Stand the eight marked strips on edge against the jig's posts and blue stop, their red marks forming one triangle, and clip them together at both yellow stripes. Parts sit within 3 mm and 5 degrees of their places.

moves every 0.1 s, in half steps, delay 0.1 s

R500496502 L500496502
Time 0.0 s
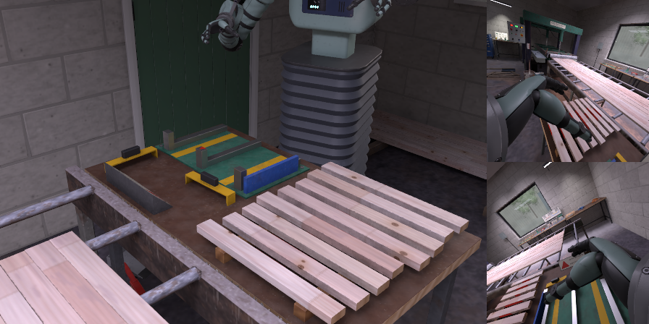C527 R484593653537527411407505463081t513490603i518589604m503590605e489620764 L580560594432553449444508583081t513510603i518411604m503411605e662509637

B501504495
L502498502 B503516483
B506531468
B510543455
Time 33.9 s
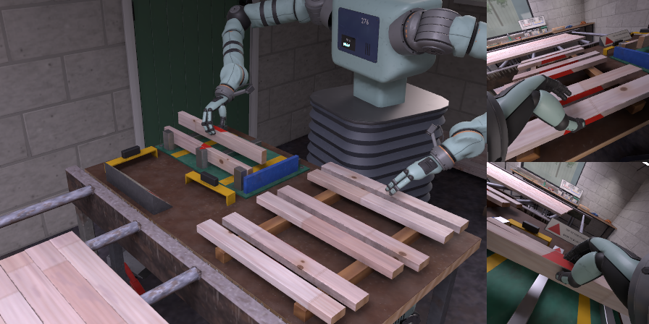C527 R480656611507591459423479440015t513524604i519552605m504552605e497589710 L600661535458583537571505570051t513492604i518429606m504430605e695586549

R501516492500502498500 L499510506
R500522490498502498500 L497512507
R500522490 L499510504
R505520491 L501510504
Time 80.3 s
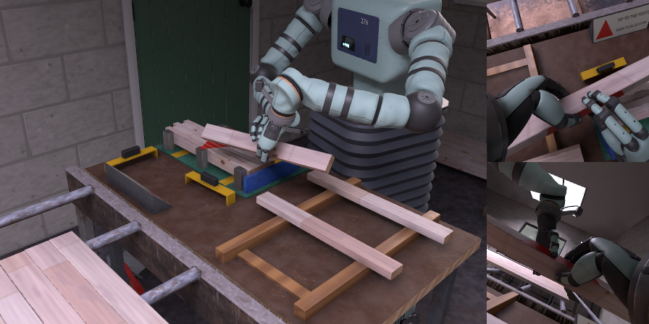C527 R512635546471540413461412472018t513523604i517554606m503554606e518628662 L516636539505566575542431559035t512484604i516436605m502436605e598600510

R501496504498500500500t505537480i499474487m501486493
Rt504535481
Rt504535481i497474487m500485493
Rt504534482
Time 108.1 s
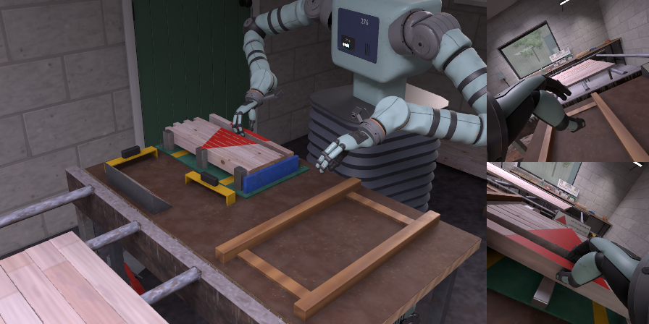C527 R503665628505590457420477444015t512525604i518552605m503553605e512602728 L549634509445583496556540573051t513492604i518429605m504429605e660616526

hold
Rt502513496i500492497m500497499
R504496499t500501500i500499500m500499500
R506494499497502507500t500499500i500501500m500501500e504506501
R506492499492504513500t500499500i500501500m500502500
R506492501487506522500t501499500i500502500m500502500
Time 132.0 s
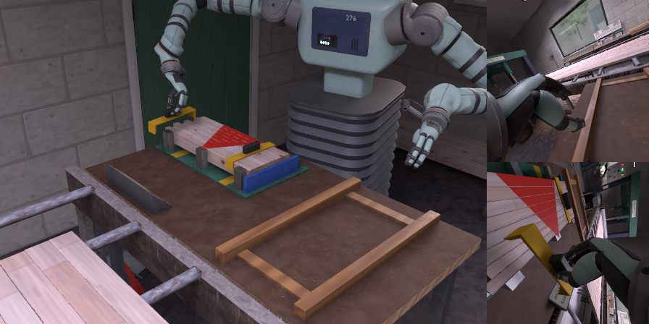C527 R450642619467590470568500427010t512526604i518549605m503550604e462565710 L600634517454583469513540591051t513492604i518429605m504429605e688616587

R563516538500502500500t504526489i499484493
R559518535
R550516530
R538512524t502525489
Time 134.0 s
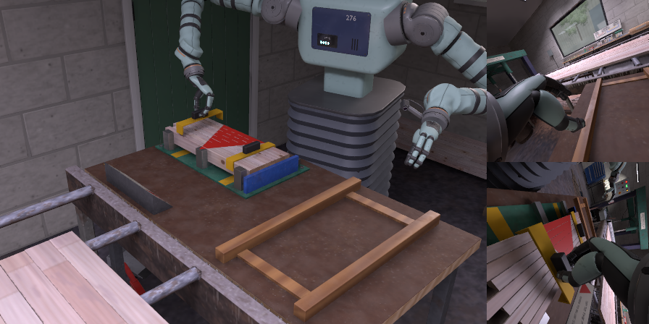C527 R466648630475593474577502436010t512527604i516550605m504550604e464563712 L600634517454583470513540591051t513492604i518429605m504429605e688616586

R505502503496506499500
R505504505493510497500
R505508503494510499500
R505512503496506499500
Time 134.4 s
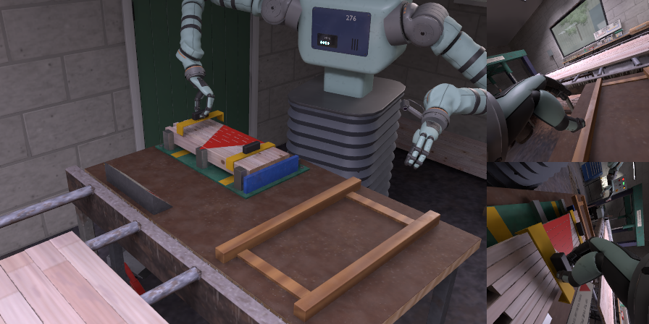C527 R467650630475593472573499431010t512527604i516550605m504549604e464564713 L600634517454583470513540591051t513492604i518429605m504429605e688616586

R503516504
R502518502500502500500t502525489i501483492
R502518500e495514493
R502518502e494512491
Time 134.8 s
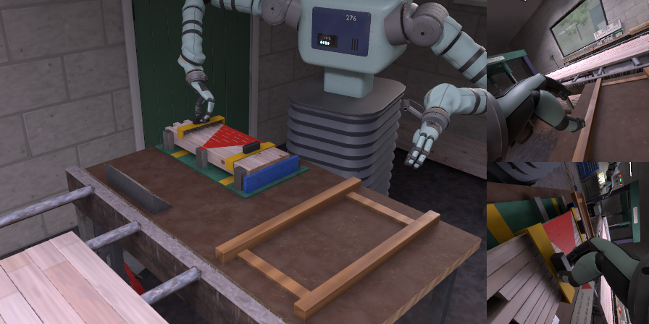C527 R467655630475593472571498430010t512527604i522549605m505550604e463567713 L600635517454583470513540591051t513492604i518429605m504429605e688617586

R503518504i495485493
R503518504
R503512504
hold
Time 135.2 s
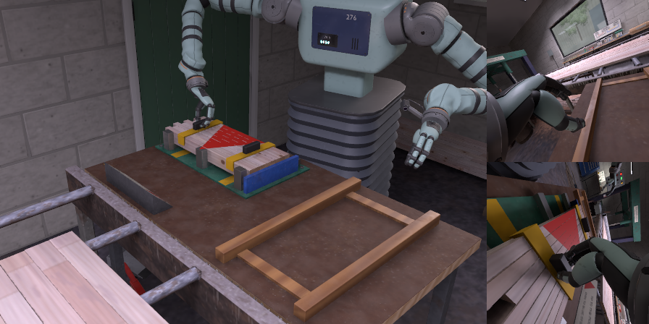C527 R467658630475592471571498430010t510526604i518548604m504549604e463570712 L600634517454583469513540591051t513492604i518429605m504429605e688616587

Rt506528487i498485493m499492496
Rt507529487i499484493m499491496
Rt507529486m500491496
R500496502500502500500t507530486i499483492
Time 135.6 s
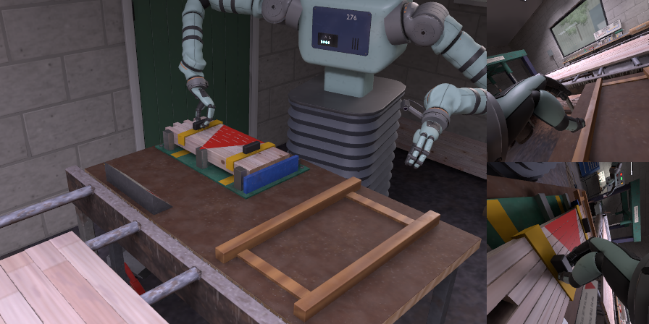C527 R467658630475592471571498430010t512525604i523547604m503549604e463570712 L600635517454583470513540591051t513492604i518429605m504429605e688616587

R503492506502504500500t505530486i494486493
R503492506500506500500t504529487i493487494m500493497
R503492504500506500500t504527488
R504500501500504500500m500492496
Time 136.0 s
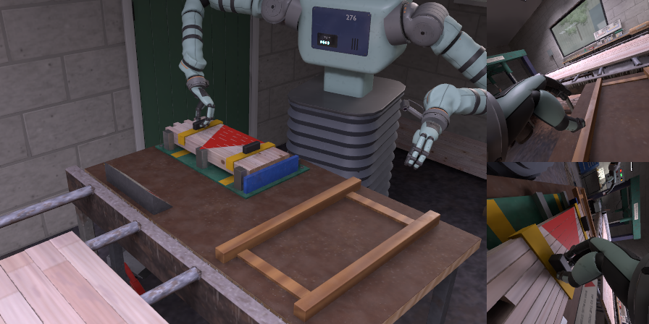C527 R467657630474593473568498427010t512526604i520548604m504549604e463568712 L600635517454583470513540591051t513492604i518429605m504429605e688616587

R502506500
R500504500t505526489
R500504502
hold
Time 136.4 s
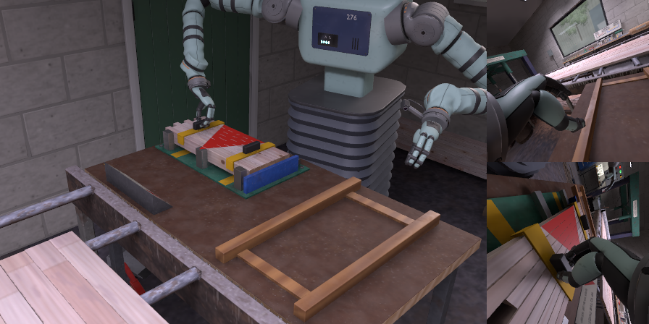C527 R467658630474592473567497426010t512526604i519548604m504549604e462569712 L600635517454583470513540591051t513492604i518429605m504429605e688616587

hold
Rt506527488
Re503516508
Re508532521
Re512540526
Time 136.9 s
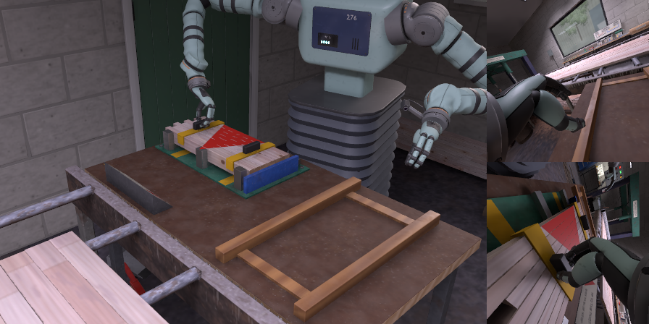C527 R467658630474593473568497426010t512526604i519548604m504549604e463571714 L600635517454583470513540591051t513492604i518429605m504429605e688616587

R500504502e515544528
Re519554529
R502504502e526566534
Re534580535
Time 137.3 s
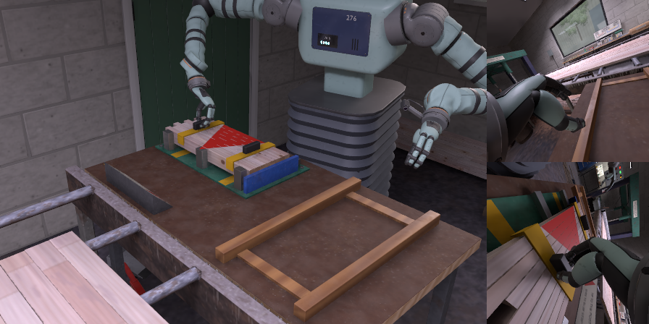C527 R467658630474593473568497427010t512526604i519548604m504549604e467582720 L600634517454583470513540591051t513492604i518429605m504429605e688616586

R500504502e542592532
Rt507528487i497484493e549600526
R498504502t503515495i498492497m500496498e543584515
R498500502t501500500i501500500m500499500e528548508
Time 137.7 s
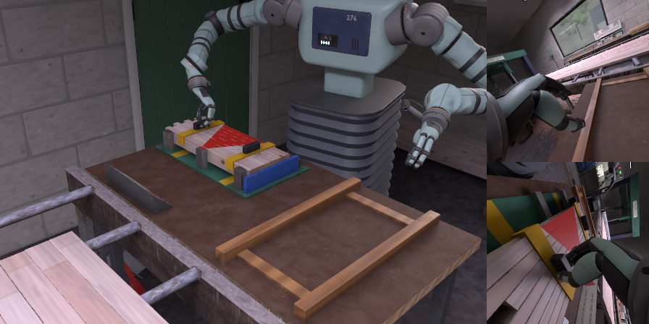C527 R467658630474593473568497426010t511526604i514549604m504550604e476600726 L600635517454583470513540591051t513492604i518429605m504429605e688617586

R498496502t500499500i504500500m500501500e512520502
R498494502t500498500i502501500m500501500
R500484502t500498500i501501500m500502500
R502466502t500498500i501502500m500502500
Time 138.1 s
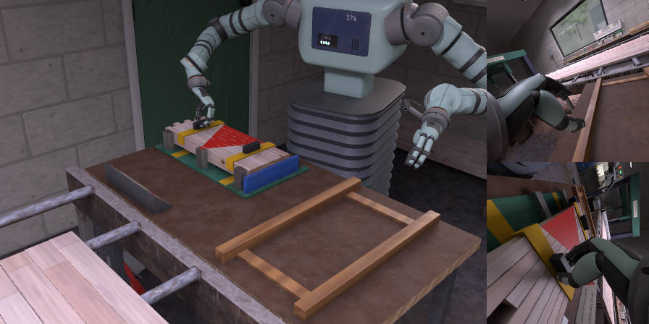C527 R467657630474593473568498426015t511523604i519551605m503551604e478602726 L600635517454583470513540591051t513492604i518429605m504429605e688616586

R501452504500502500500t501492500i501509500m500509500
R499444504500504500500t501488501i500515501m500514501
R499452508498504498500t501484501i499519501m500519501
R500466510497506496500t501482500i499520500m500520500
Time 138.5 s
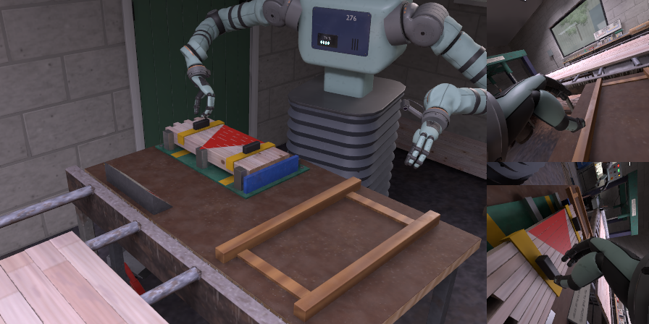C527 R467646631474593473566497425039t512513605i519564606m503564605e476594729 L600635517454583470513540591051t513492604i518429605m504429605e688616586

R500478510497506496500t500485500i499516500m500516500
R498484511498506498500
R498488511498506498500
R500490510497506496500
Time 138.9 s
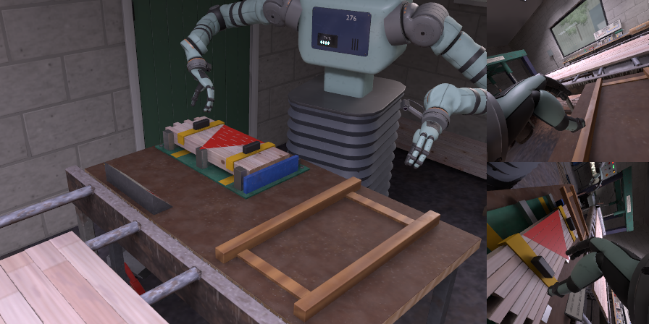C527 R466643633474593473562494422069t512498605i518580606m503580605e478592731 L600635517454583470513540591051t513492604i518429605m504429605e688616586

R500490510497506496500
R497488509498504498500
R500488510498506498500
R500488510498506498500
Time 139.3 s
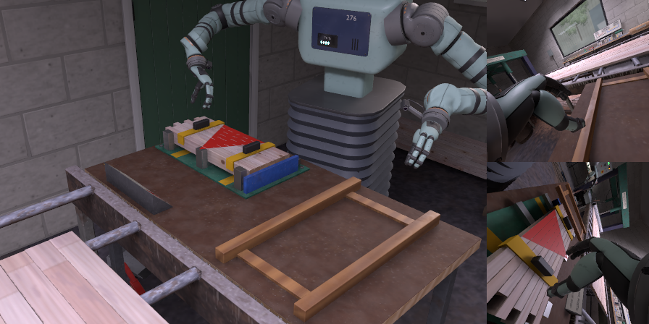C527 R466641635475593472558491419070t512498605i518580606m503580605e480591734 L600635517454583470513540591051t513492604i518429605m504429605e688616586

R498488512497506496500
R498486514497508496500
R497482517495510497500
R497478519495512495500
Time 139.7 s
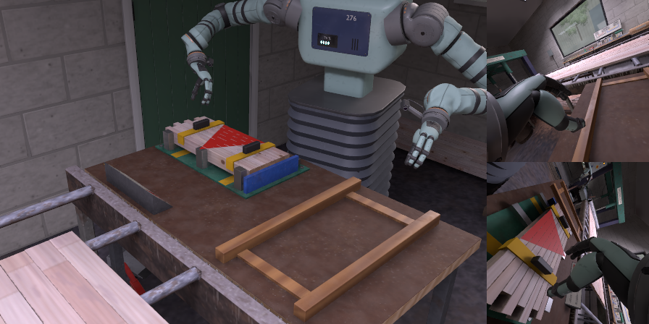C527 R465638638476593471553488416070t512498605i518580606m503580605e484591737 L600635517454583470513540591051t513492604i518429605m504429605e688616586

R496472525495516493500
R493466534492520491500
R493466534492520489500
R494472527493516493500
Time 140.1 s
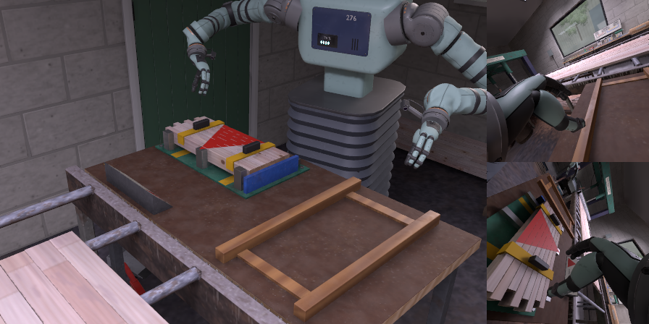C527 R464632644478593470540480411070t512498605i518580606m503580605e491590744 L600634517454583469513540591051t513492604i518429605m504429605e688616586

R497482517495510497500
hold
R500498500500502498500
R500498500
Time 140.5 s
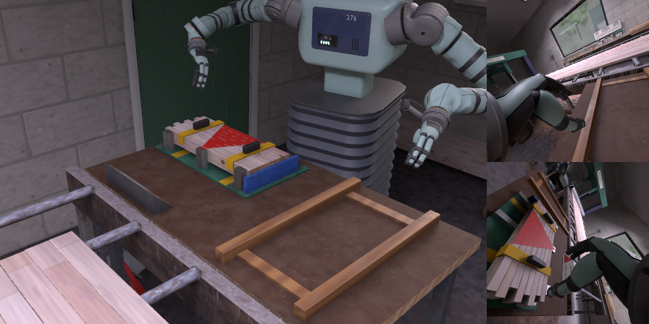C527 R463630646479592469535477409070t512498605i518580606m503580605e494590745 L600634517454583469513540591051t513492604i518429605m504429605e688616586

hold
hold
hold
hold
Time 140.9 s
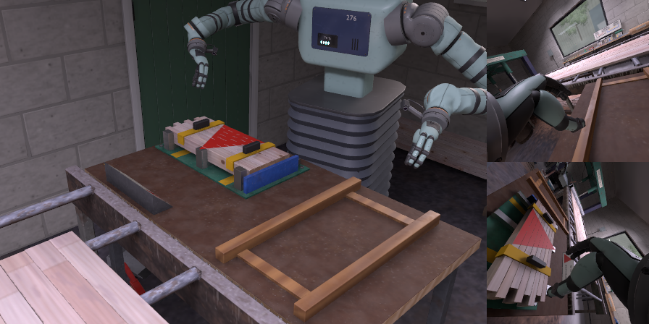C527 R463630647479593469535477409070t512498605i518580606m503580605e494590745 L600634517454583469513540591051t513492604i518429605m504429605e688616586

hold
hold
hold
hold
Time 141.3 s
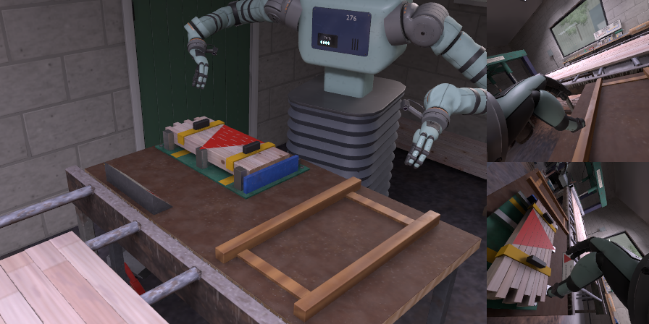C527 R463630647479593469535477409070t512498605i518580606m503580605e494590745 L600634517454583469513540591051t513492604i518429605m504429605e688616586

done
